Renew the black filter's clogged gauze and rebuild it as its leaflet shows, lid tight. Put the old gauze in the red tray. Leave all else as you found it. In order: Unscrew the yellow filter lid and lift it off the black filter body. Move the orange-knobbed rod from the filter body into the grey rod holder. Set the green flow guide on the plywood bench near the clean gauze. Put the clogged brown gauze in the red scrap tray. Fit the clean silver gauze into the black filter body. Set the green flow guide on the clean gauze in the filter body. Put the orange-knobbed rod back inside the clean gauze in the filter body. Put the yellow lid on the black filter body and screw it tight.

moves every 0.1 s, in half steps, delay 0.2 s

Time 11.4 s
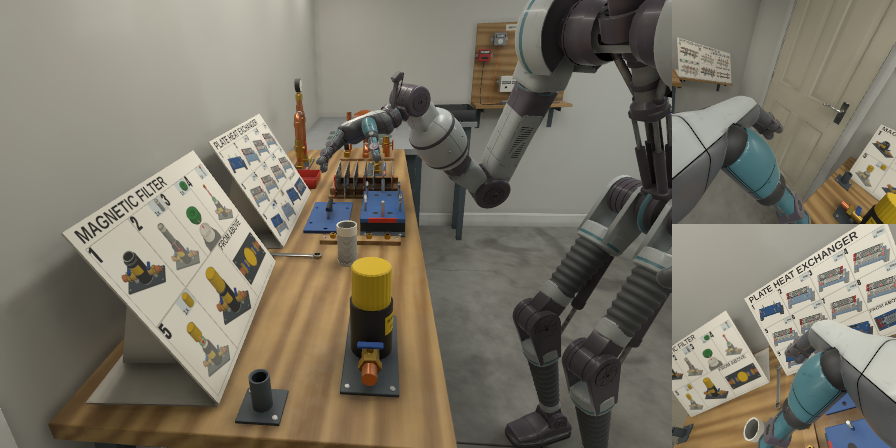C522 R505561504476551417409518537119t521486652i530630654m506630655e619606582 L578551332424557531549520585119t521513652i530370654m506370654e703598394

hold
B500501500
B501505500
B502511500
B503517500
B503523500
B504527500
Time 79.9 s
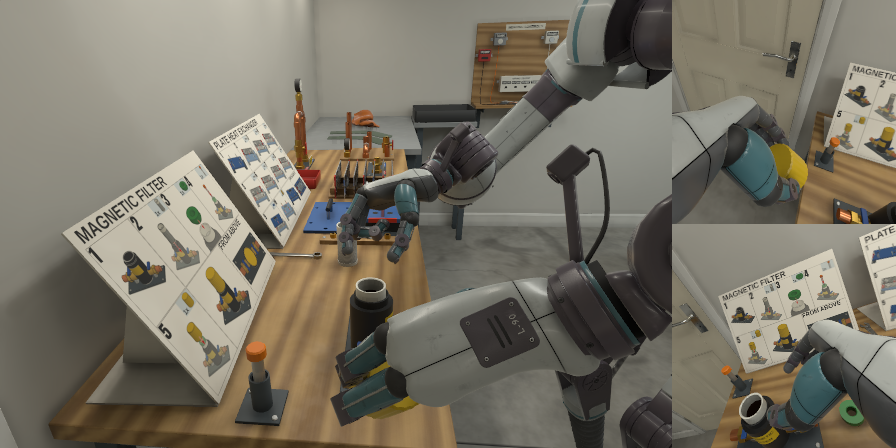C522 R512574405471562427407500537036t522519653i521597655m508554593e586588536 L512566328471577557589500546050t521478653i530408654m506406654e653485275

R498538457
R499532486
R502520499497500500500
R500506500
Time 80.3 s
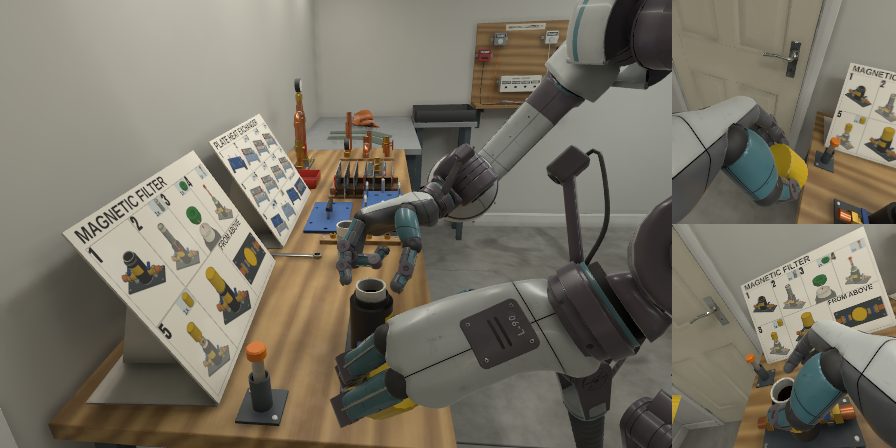C522 R511579391474558423405500531036t522519653i521597655m508554593e585591526 L512566328471577557589500546050t521478653i530408654m506406654e653485275

hold
hold
Rt500503500i500497500
Rt500507500i501493500
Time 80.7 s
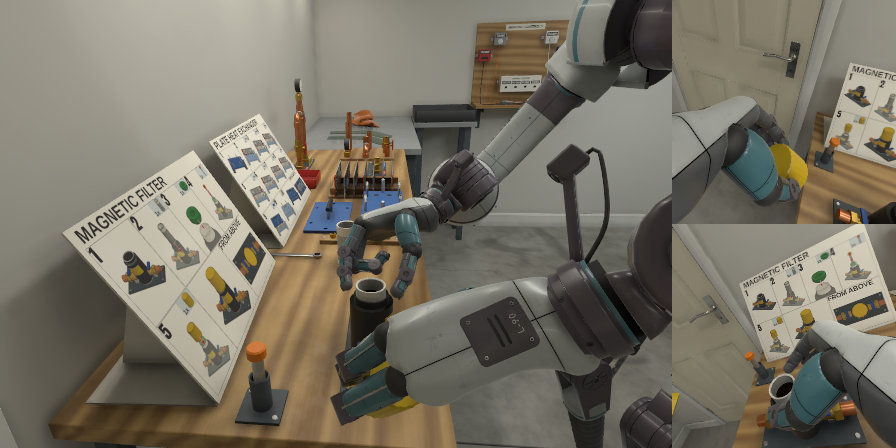C522 R511581391475557422405500531036t522519653i521597655m508554593e586592526 L512566328471577557589500546050t521478653i530408654m506406654e653485275

Rt500510500i501490500
Rt500506500
Rt500503499i500496499m500500499
Rt500506499i500493499m500500496
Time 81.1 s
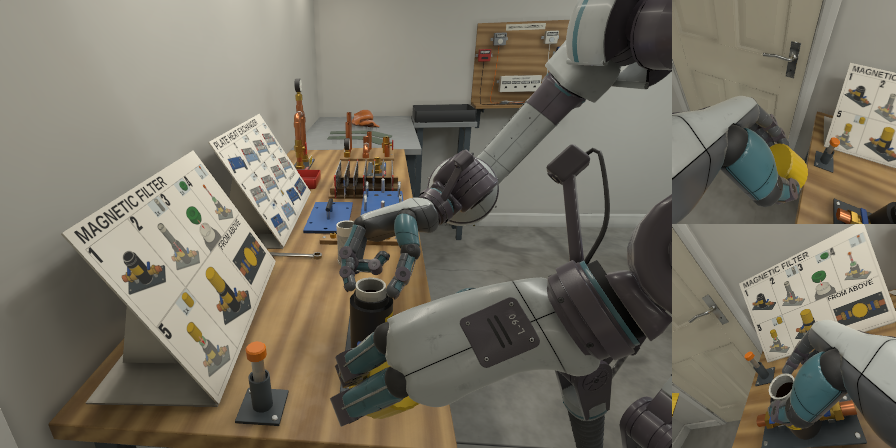C522 R511581391475557422405500531025t522527654i522589655m508554593e586592526 L512566328471577557589500546050t521478653i530408654m506406654e653485275

Rt501509498i501491498
Rm500500496
R500496500t500510498i501491498m500500496
R500488500m500500496
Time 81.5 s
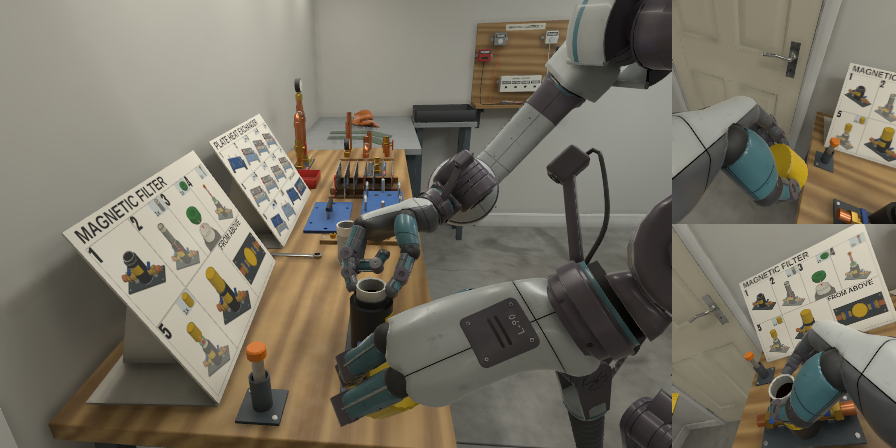C522 R511581391475557422405500531023t522528653i522587654m508554589e586592526 L512566328471577557589500546050t521478653i530408654m506406654e653485275

R500474500m500500496
R500454500t501509499m500500496e475486496
R500440500
R501434502m500500496
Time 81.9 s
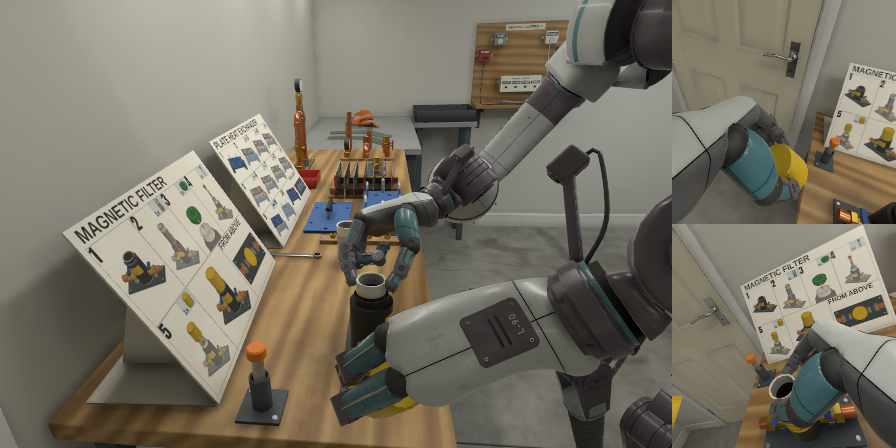C522 R511576391474557422405500531022t521528653i522587654m509555583e584591525 L512566328471577557589500546050t521478653i530408654m506406654e653485275

R500434503e468482487
R498432507e466478491
R492438523500502500500m500501498e471478502
R482450553500508500500e485480526
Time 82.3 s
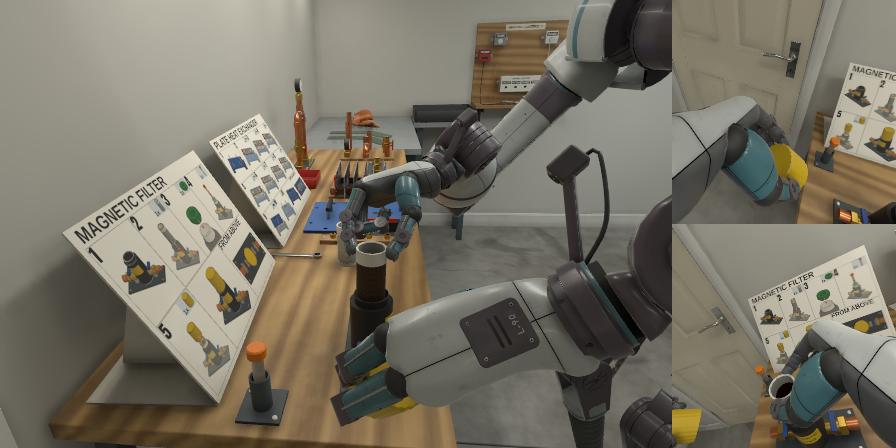C522 R511564391474557422405500531023t521528653i522587654m509555580e579588523 L512566328471577557589500546050t521478653i530408654m506406654e653485275

R474462585500514500500e497478550
R468470607500518500500e506478568
R465476616500518500500e515478576
R463480618500518500500e520476580
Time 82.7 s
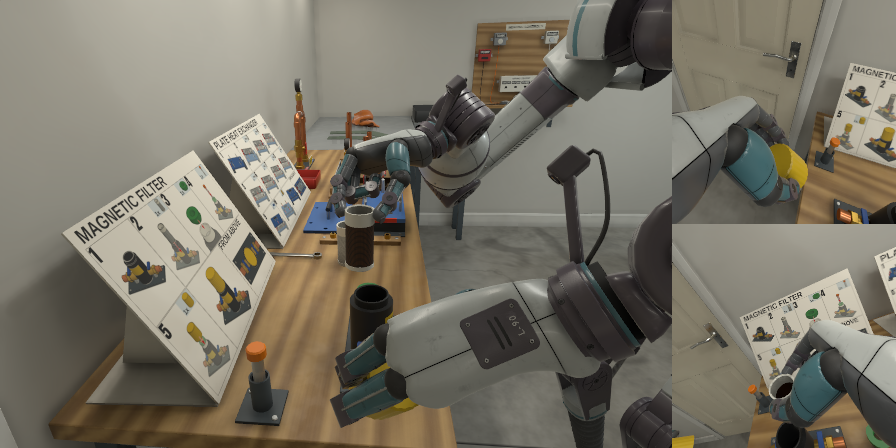C522 R507554404469557424407500538023t522528653i522587654m509556578e575584528 L512566328471577557589500546050t521478653i530408654m506406654e653485275

R462484619501520502500e524472582
R464492622503520500500e530472583
R464496625502520499500e535470584
R465500624500520500500e538468581
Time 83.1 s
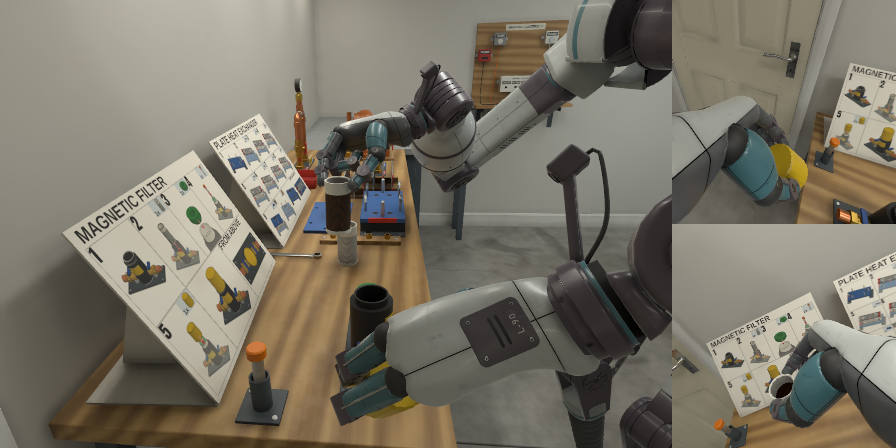C522 R497550432458557430414500551023t522528653i522587654m509556578e581577549 L512566328470577557589500546050t521478653i530408654m506406654e653485275

R467500622500520500500e540466580
R468502621500520500500e542466576
R468500621500520500500e544462572
R468500624500520500500e546460571
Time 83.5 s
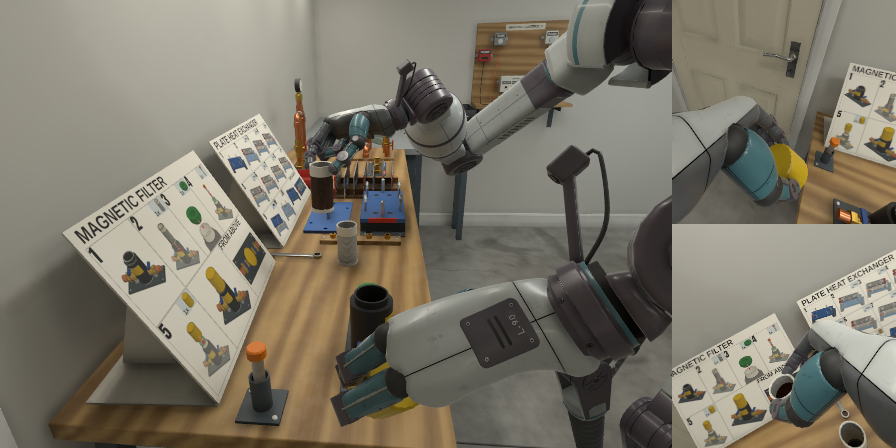C522 R490549458449557436422500562023t522528653i522587654m509556578e590570566 L512566328470577557589500546050t521478653i530408654m506406654e653485275

R469500626500520500500e546458565
R471502624503520500500e546458561
R471500622503520500500e544458555
R472502623502520499500e544458552
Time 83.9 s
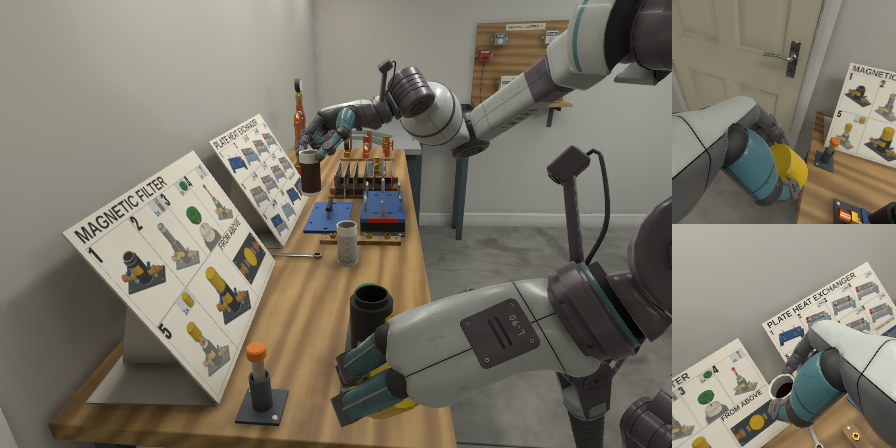C522 R484549481442557442430501571023t522528653i522587654m509556578e597564577 L512566328471577557589500546050t521478653i530408654m506406654e653485275

R474502625500520500500e545462546
R474500625500520500500e544468539
R475500624500520500500e541474532
R477500622501520502500e539478526
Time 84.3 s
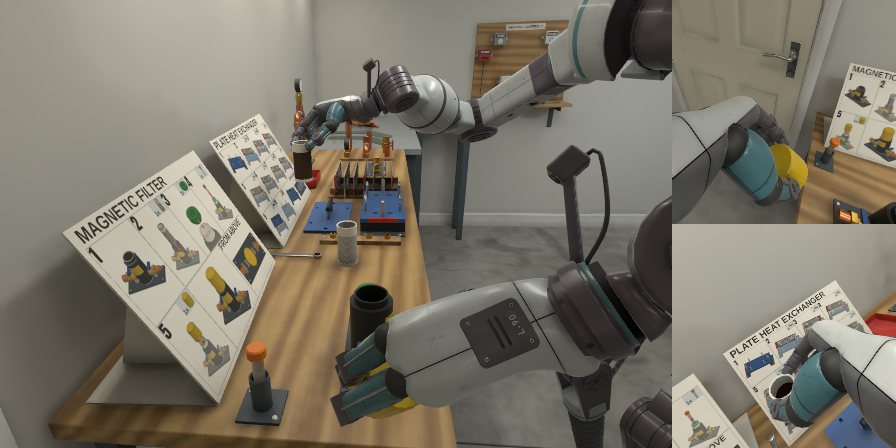C522 R477549511434557452441501581023t522528653i522587654m509556578e609553590 L512566328471577557589500546050t521478653i530408654m506406654e653485275

R477502622503520500500e536486521
R478500627502520499500e531492514
R479500628500520500500e527494510
R479502626500520500500e526498508 Lt502482497i500510498m500507499
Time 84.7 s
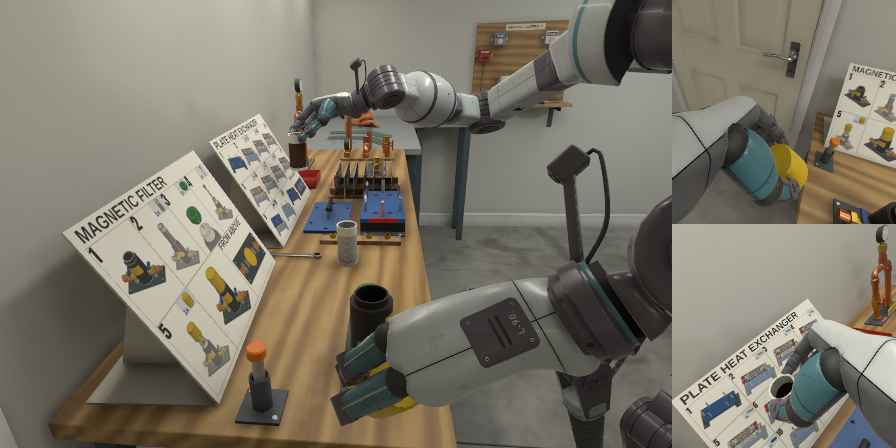C522 R472549537428558461453500588023t522528653i522587654m509556578e617550595 L512566328470577557589500546050t521478653i530408654m506406654e653485275

R481500624501520502500e521500504
R482502623503520500500e515500504
R484502625502522499500e510500503
R483504628500522500500e507500502
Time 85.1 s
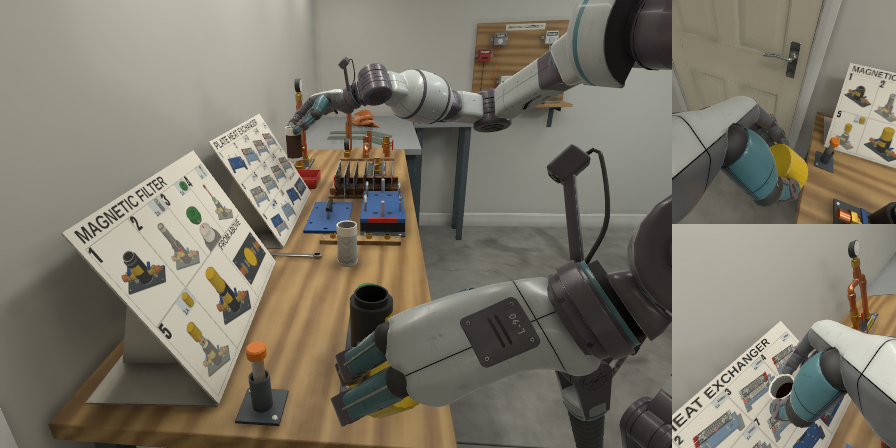C522 R468549560424557470463500593023t522528653i522587654m509556578e621549596 L512566328471577557589500546050t522478653i531408654m506406654e653485275

R483508628500520500500e506500501
R485514626501520502500e503500500
R487524620501520502500e500504497
R488544611502518499500e498510494
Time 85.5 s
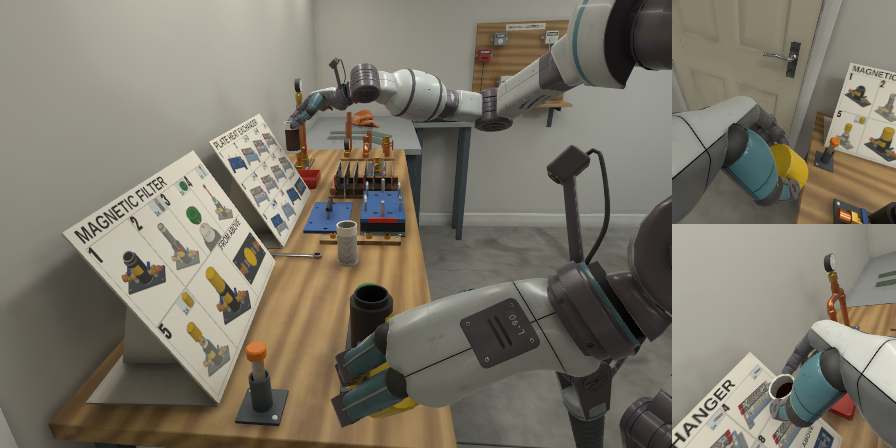C522 R465550587421558480476501597023t522528653i522587654m509556578e623549597 L512566328470577557589500546050t522478653i531408654m506406654e653485275

R489560606502516499500e496516491
R490578597500516500500e496522488
R494582585501514502500e494526485
R494568565501512502500e492522486
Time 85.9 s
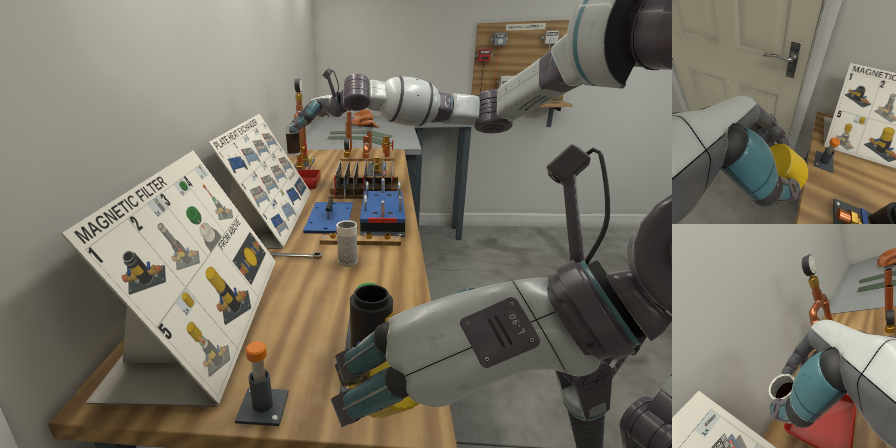C522 R462560611419558490488500599023t522528653i522587654m509556578e623550597 L512566328471577557589500546050t522478653i531408654m506406654e653485275

R497548542501508502500
R498522517
R500504503500502500500
hold
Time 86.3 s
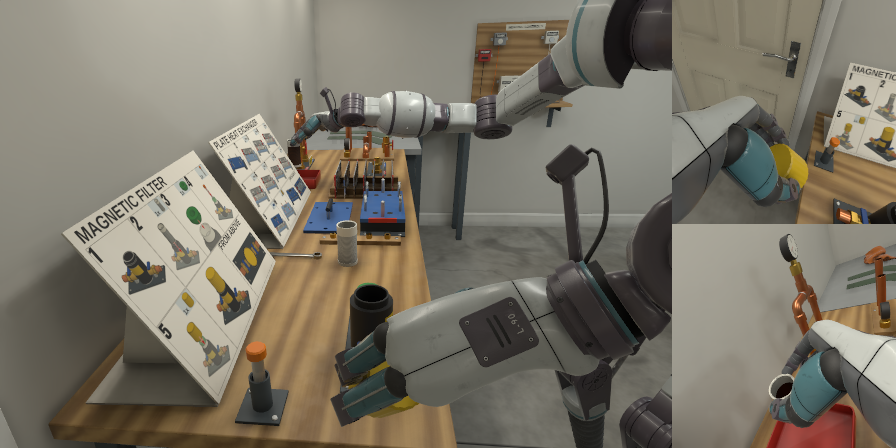C522 R461573624418557496495500600023t521528653i522587654m509556578e622554594 L512566328471577557589500546050t522478653i531408654m506406654e653485275

hold
R504516492
R508532484
R512550479
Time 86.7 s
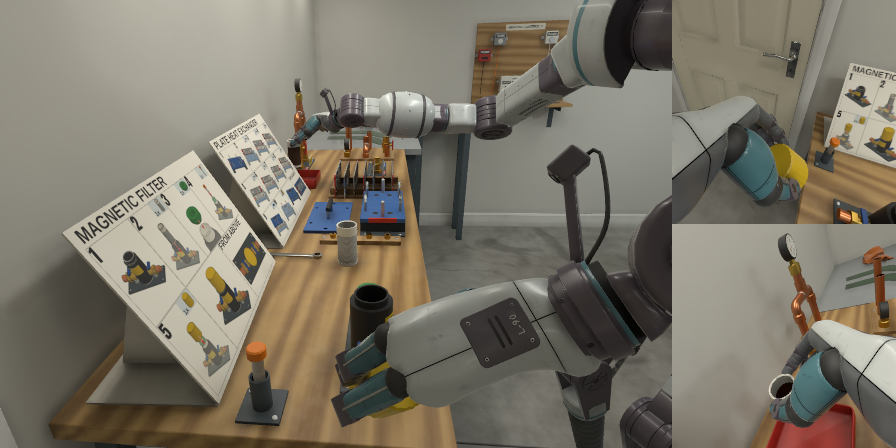C522 R461572624418557496495500600023t521528653i522587654m509556578e621554594 L512566328471577557589500546050t522478653i531408654m506406654e653485275

R510552480e511528484
R506548488e508520487
R502534496e503514490
R502518499e501508494
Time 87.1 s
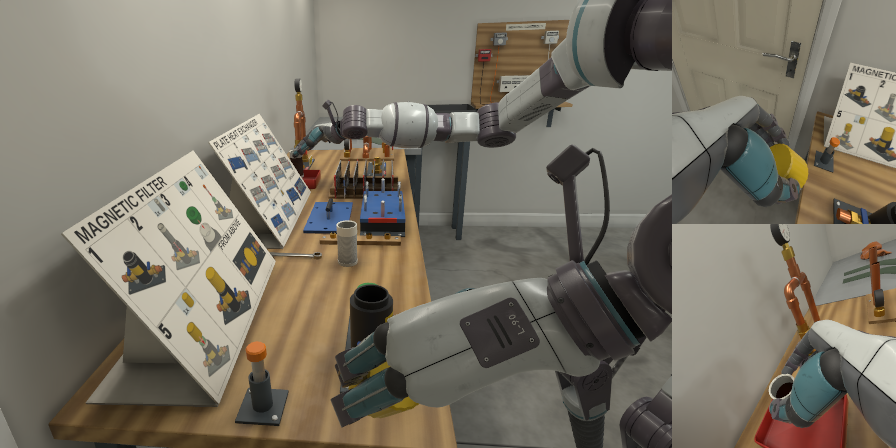C522 R464582620418557496495500600023t521528653i522587654m509556578e624560591 L512566328471577557589500546050t522478653i531408654m506406654e653485275

hold
hold
hold
R500502500
